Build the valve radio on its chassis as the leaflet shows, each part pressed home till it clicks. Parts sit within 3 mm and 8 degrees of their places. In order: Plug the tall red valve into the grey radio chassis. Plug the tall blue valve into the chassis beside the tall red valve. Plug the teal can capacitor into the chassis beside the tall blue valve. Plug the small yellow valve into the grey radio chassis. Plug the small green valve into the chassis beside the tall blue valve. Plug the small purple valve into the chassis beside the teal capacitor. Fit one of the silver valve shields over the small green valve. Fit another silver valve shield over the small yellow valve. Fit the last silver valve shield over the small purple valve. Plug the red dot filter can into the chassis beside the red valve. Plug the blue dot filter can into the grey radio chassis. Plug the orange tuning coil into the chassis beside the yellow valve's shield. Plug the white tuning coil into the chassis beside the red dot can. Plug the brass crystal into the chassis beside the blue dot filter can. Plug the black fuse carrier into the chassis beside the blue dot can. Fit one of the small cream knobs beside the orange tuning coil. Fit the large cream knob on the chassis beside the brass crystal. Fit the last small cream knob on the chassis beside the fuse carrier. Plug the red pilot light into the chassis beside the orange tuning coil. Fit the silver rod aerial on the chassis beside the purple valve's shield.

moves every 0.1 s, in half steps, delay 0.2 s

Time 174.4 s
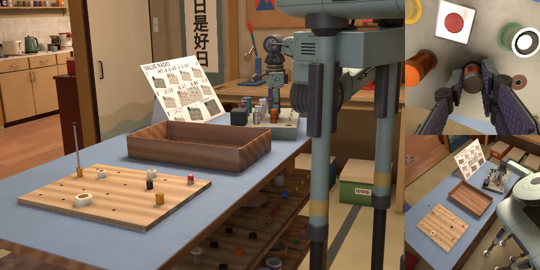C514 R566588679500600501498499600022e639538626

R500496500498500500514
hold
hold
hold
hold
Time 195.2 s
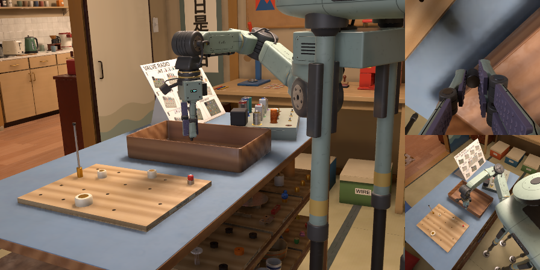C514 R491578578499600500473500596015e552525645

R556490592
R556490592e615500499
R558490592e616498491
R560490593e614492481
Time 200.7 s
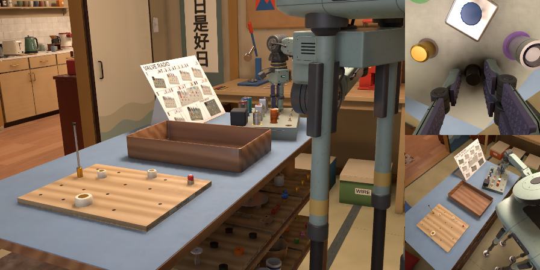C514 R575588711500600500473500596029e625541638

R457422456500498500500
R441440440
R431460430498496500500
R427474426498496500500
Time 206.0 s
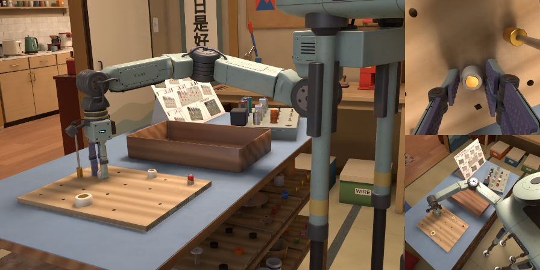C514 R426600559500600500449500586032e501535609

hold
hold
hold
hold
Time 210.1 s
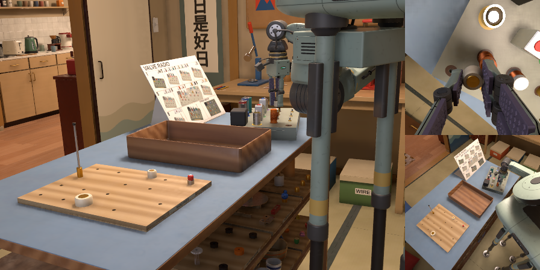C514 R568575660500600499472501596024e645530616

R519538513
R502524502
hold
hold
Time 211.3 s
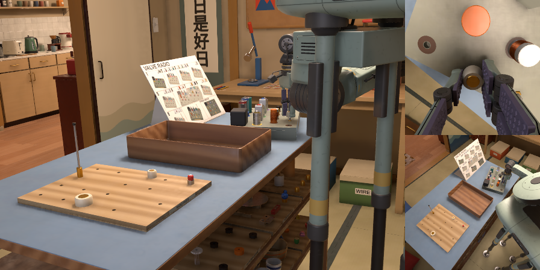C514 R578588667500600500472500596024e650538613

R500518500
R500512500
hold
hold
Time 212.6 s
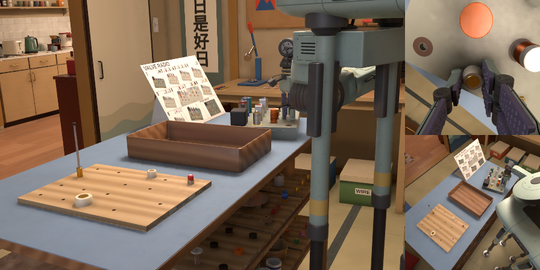C514 R578590667500600500472500596027e650539613

hold
hold
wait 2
R500486500
R498468498
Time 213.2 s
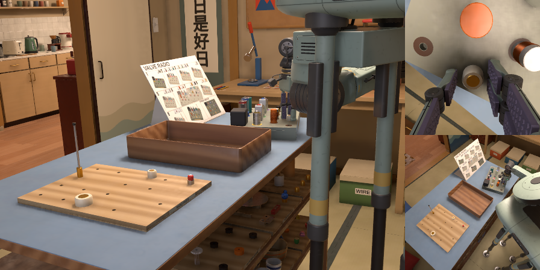C514 R578590667500600500472500596038e650539613

R485444488
R471432472500502500518
R452438451
R436450435500500500500
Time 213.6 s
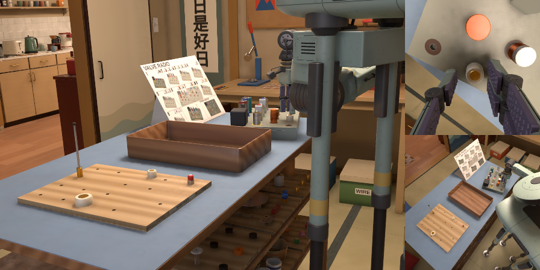C514 R576582665500600500473500596038e649536613

R427466426
R423478425
R421486423
R422490421
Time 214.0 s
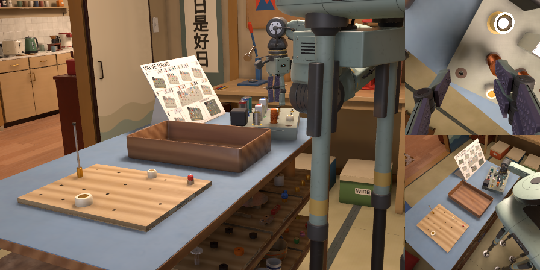C514 R562572651500600501473499596056e645527615

R422494419
R420498421e443488551
R421500423e434498558
R420502421e421506566
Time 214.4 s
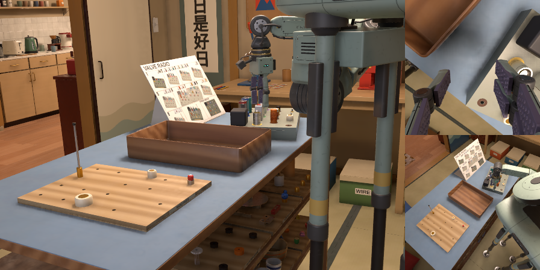C514 R546570634501600501473499596056e636519621

R420504419e411498561
R420504419e397504563
R421506423e392498552
R420508421e381502549
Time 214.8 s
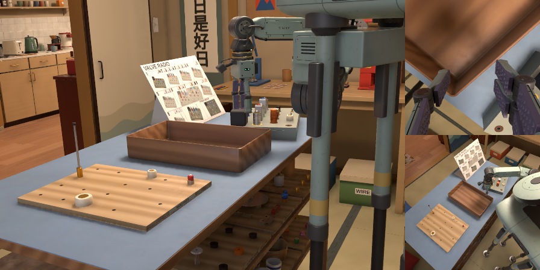C514 R529570618501600501473500596056e619519634

R422508421e369512543
R421508423e367512533
R421510423e364512520
R422510421e364508506
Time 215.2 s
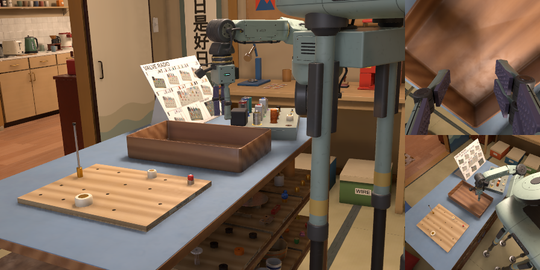C514 R513572601501600500473500596056e594519644

R422512421e370502493
R421510423e369514485
R420510421e372512475
R420512421e382500462
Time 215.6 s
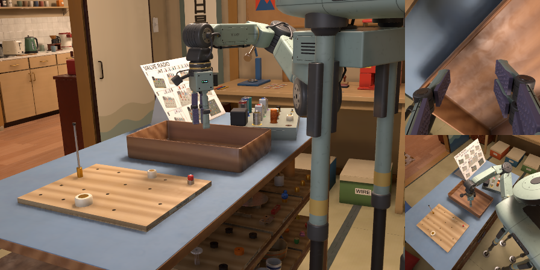C514 R496574584501600500473500596056e565520646

R421512423e393496454
R421512423e391522453
R421514423e394528448
R421514423e407514439
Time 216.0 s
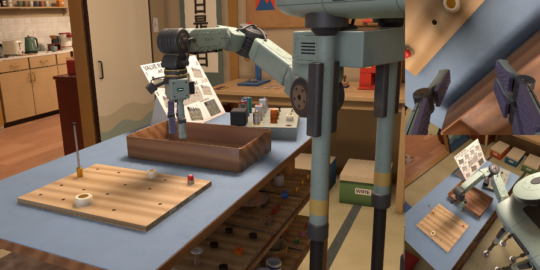C514 R479576567501600500473500596056e539521638

R420512421e414504430
R421514423
R421516425
R419516425
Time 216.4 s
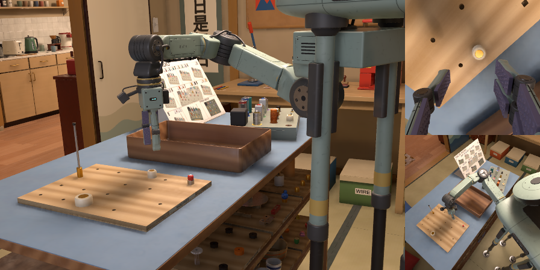C514 R463579550501600500473500596056e517525625

R419516423
R419516423
R421518425
R421522425
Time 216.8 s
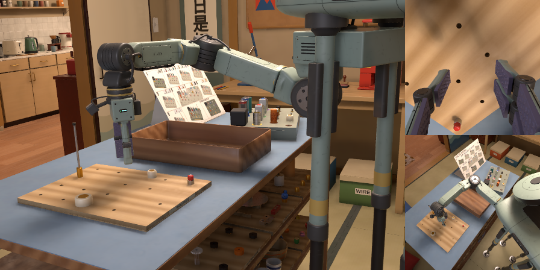C514 R446583533501600500473500596056e502527607

R421526425
R428530432
R446536452
R471536478
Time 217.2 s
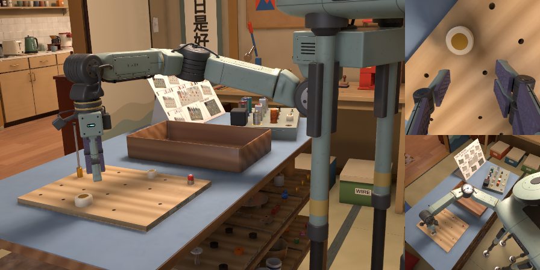C514 R430587517501600500473500596056e492531586

R487524494
R494508501
hold
hold
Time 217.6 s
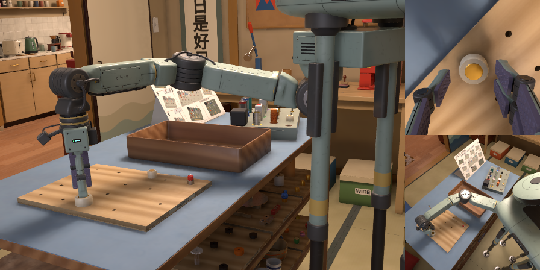C514 R425593511501600500473500596056e488536575

hold
hold
R500516500
R500532500500500500493
R500536500
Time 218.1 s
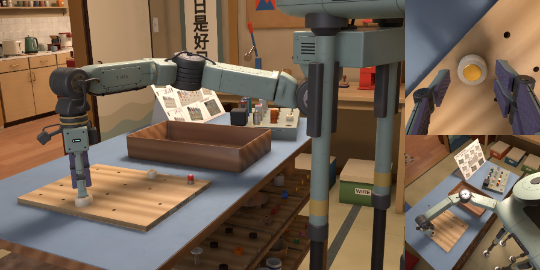C514 R425593512500600500473500596056e489536576

R500526500
R502516500
hold
hold
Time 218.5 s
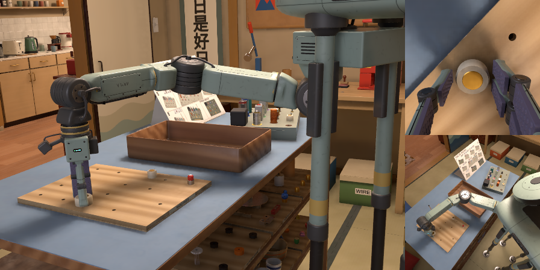C514 R425600512500600500473500596049e488539576

R500500500500500500460
R500500500500500500460
R500500500500500500460
R500500500500500500460
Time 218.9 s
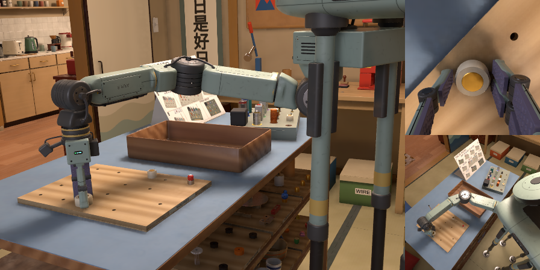C514 R425600512500600500473500596047e488539576

R500500500500500500490
R500500500500500500490
R500500500500500500490
hold
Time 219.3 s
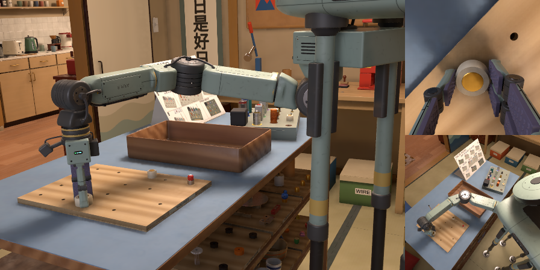C514 R425600512500600500473500596040e488539576

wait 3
R498486500
R501472504
R518462518
R535460539
R555460560500502500500
R567468575
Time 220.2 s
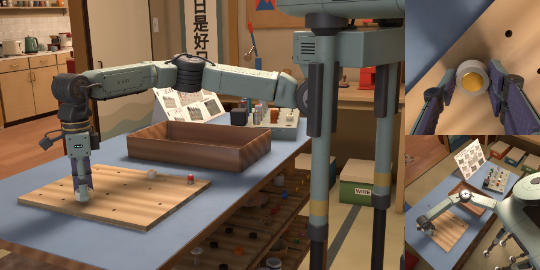C514 R426596513500600500473500596040e489537578

R574474582500504498500
R577478585
R577482585501504496500
R577484585501504496500e562492593
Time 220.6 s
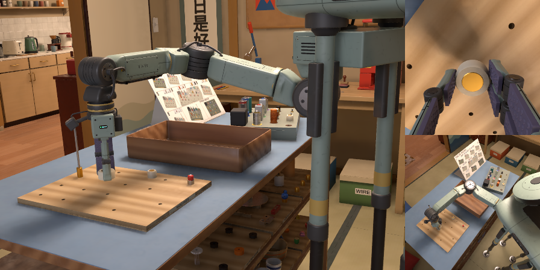C514 R439589528499600500475500597040e496530598

R577484585500504498500
R576486585500504498500
R577486585500504498500
R576488585
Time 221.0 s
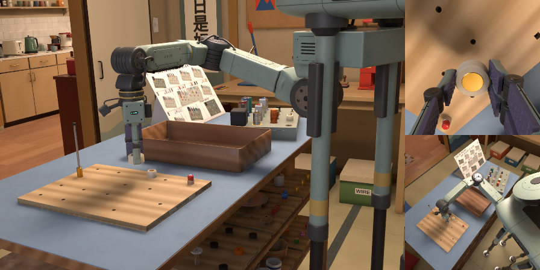C514 R455585546499600500477500597040e510527618

R577488585500504498500
R577488585501504496500
R577490585501504496500
R576490585500504498500
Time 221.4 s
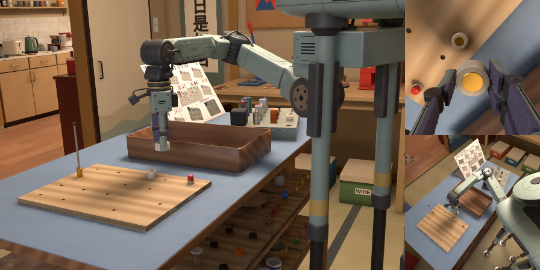C514 R471582564499600500480500598040e529525634

R577490585500504498500e609518547
R576490585500504498500
R576490585500504498500
R577490585500504498500
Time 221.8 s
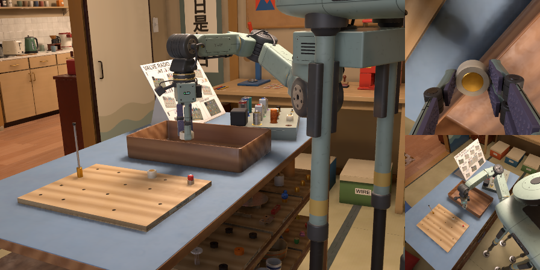C514 R488580582499600500483500599040e552527646

R577492585500504498500
R576492585e625508498
R576492585500502498500e629496485
R577490585500504498500e628502479
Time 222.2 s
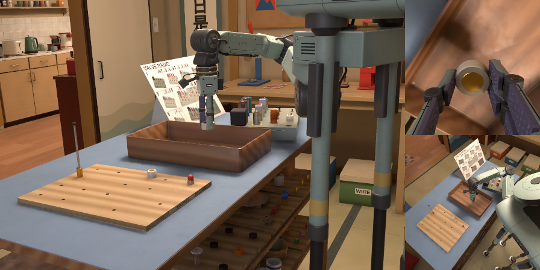C514 R504578600499600500486500599040e577532651

R577492585500504498500e624494466
R577494585500504498500e617492457
R576494583502504498500e608482448
R577492587502504500500e596494448
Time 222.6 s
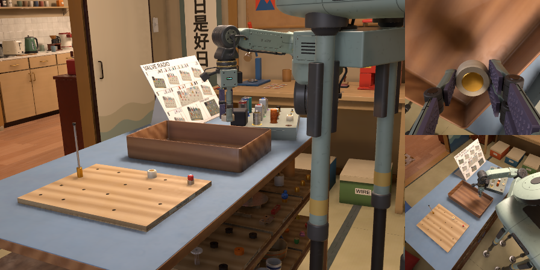C514 R520576618500600499488501599040e605532646

R577492587502504500500e586492445
R576496583500504500500e572490445
R576496585500504498500e561500454
R574496582500504498500e547508464
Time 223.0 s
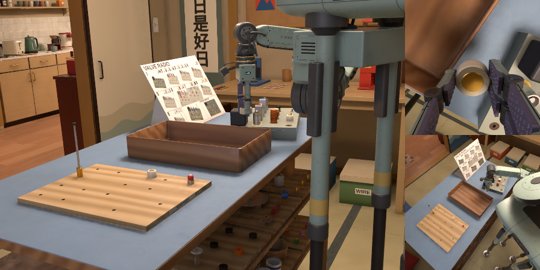C514 R536575635499600500491500600040e626531635

R576498585502504498500e542490457
R576500585502504498500e536486460
R576500585502504500500
R574502582502504500500
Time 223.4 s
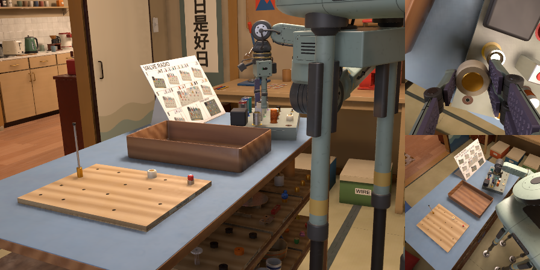C514 R553574653500600499494501600040e637530625

R576508585500504498500
R576512585500504498500
R572522582e505490491
R563530571502502498500e503488492
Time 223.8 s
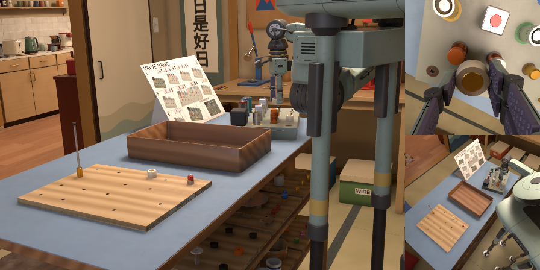C514 R569575671500600499497501600040e642532621

R540536546e502504498
R515538520
R501526506502500500500
hold
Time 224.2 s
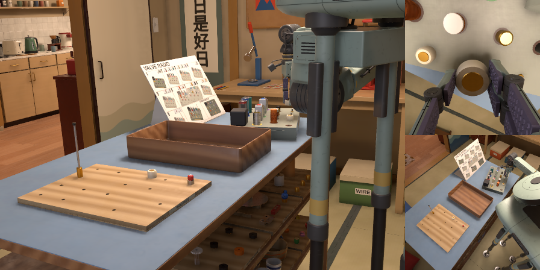C514 R582581686500600499498501600040e643532620

hold
hold
R500508500
R500514500
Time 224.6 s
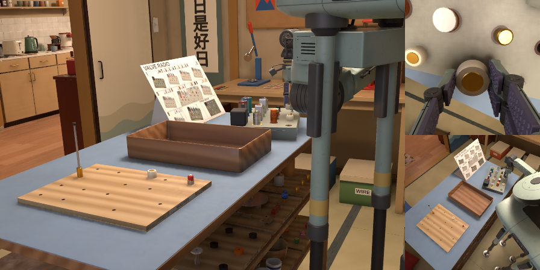C514 R583584686500600500498500600040e643534620

R502518500
R500518500
R500518500
R500518500
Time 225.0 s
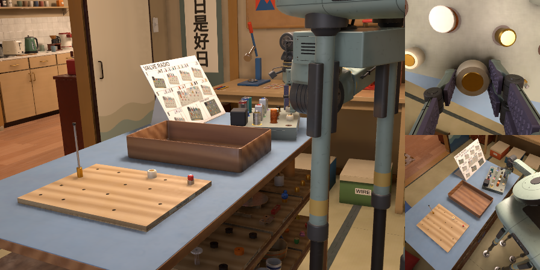C514 R583587686500600500498500600040e644535620

R500520500
R500518500
R500512500
hold
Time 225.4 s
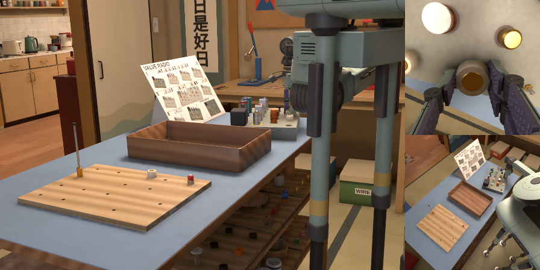C514 R583591686500600500498500600040e644537620

hold
R500504500
R500500502
R500498502
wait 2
R500498502500500500515
R500498502500500500514
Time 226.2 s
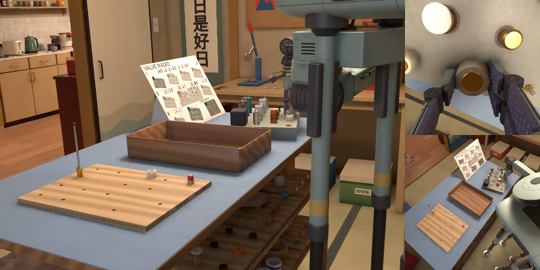C514 R583591686500600500498500600040e644537620

hold
hold
hold
hold
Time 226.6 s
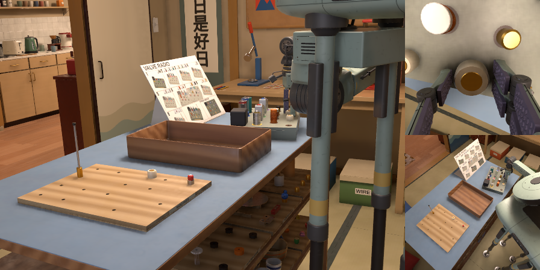C514 R583590687500600500498500600054e644537620

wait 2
R500482500
R498462498
R495458495
R493464491500500500486
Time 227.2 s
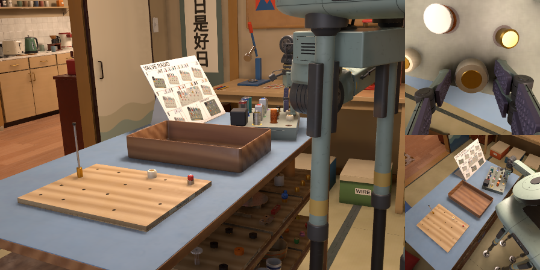C514 R583588687500600500498500600054e644536620

R486468484
R475470473
R461472459
R449474445
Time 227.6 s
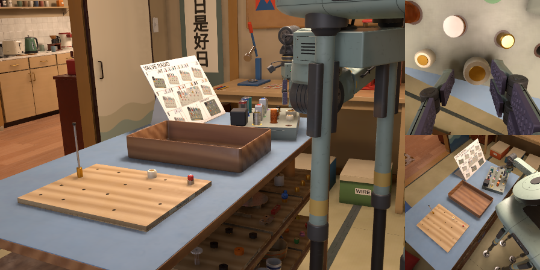C514 R580580684500600500498500600042e643532620

R438478433
R431484424
R428490422
R428492422
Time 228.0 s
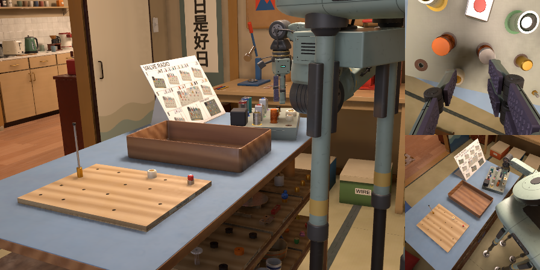C514 R569575671500600501498499600040e642528619

R426496420
R426498420
R426500422
R424502419e456504543
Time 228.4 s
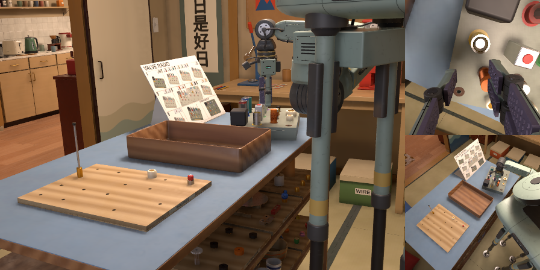C514 R553574654500600501498499600040e638523621

R424504419e449508548
R426506420e442498545
R430506422e433506550
R426506420e423504550
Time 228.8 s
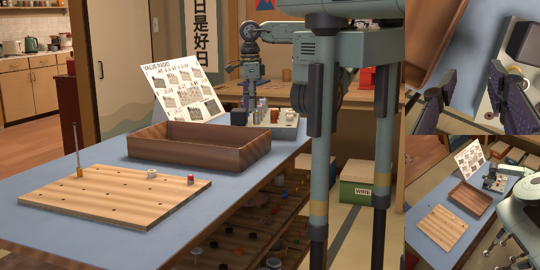C514 R538574637500600501498499600040e629521629

R426508422e415506549
R428508422e405506546
R426508422e398500539
R426508420e388508538
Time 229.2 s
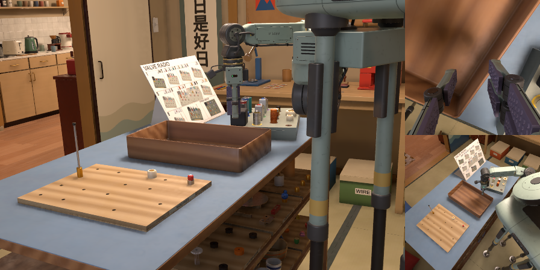C514 R522575620500600501498499600040e612521639

R426508420e383502527
R428510422e378508520
R428510422e375514512
R428512422e379504498
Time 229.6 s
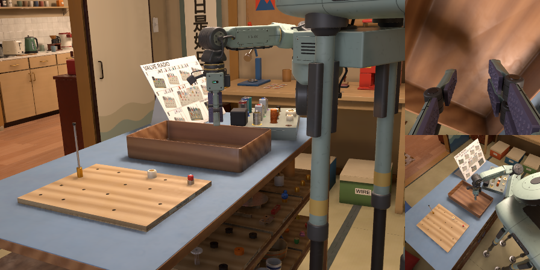C514 R506577603501600501498499600040e588521646

R426512422e378508490
R426512420e375518483
R428514420e384514475
R428516422e392502463
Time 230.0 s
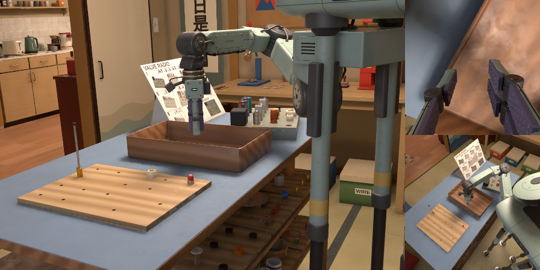C514 R491580587501600501498499600040e562523646

R428516422
R427518424
R427522424
R431526428
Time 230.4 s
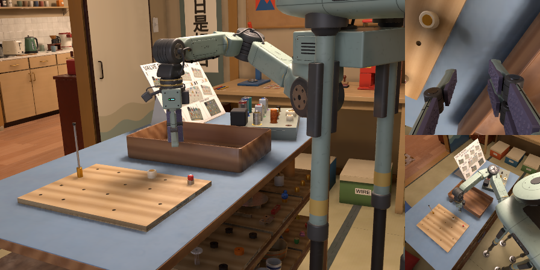C514 R476583569501600500498500600040e537524639

R445530444
R465530463
R482528483
R493526495
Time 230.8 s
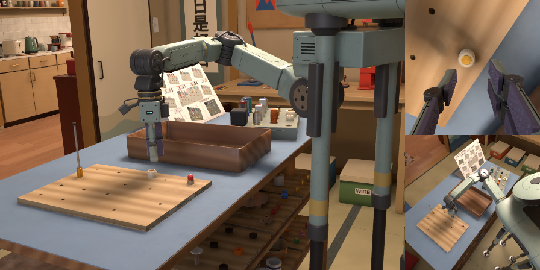C514 R463589556501600501498499600040e520525627

R498516500
hold
hold
R500516500
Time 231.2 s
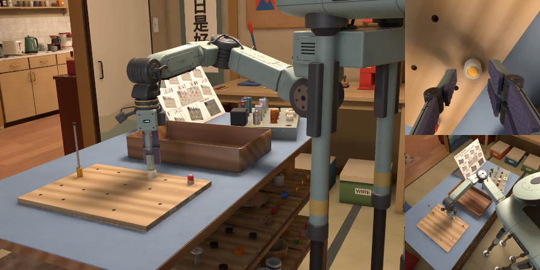C514 R462593554500600500498500600040e517527626

R498532500500500500493
R500536500
R500526500
R500516502
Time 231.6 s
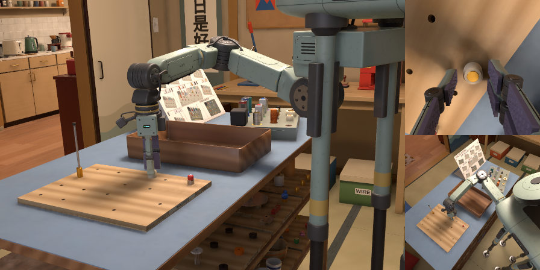C514 R461598554500600500498500600036e516529626

hold
R500500500
R500500500500500500467
R500500500
hold
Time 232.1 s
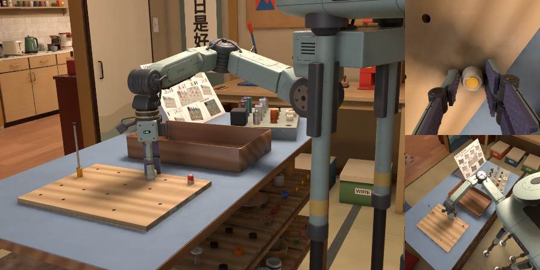C514 R461600554500600500498500600033e516531626

hold
hold
hold
hold
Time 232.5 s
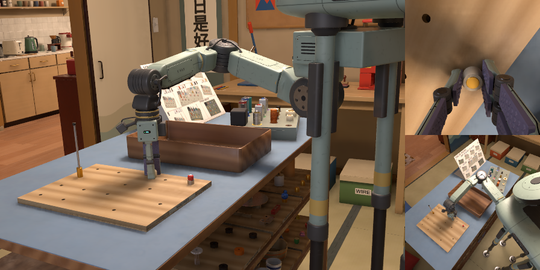C514 R462601554500600500498500600024e516531626

hold
R500486500
R502470502
R514452516
R530440534
